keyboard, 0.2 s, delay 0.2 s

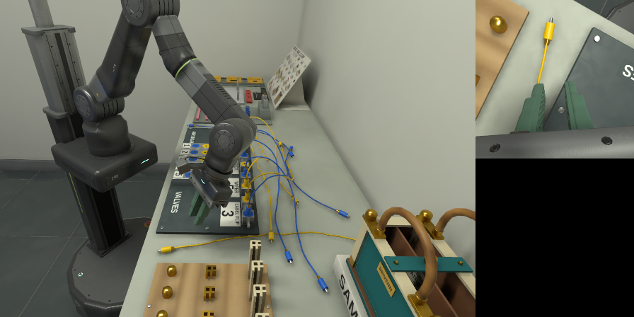R -83 490 514, -35 93 -9, -53 -12 84, 21. Camera 570, 2 53 85, 100 -4 0

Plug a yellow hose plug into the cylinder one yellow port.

> a16 f14 s7 k6 q1 j5 z6
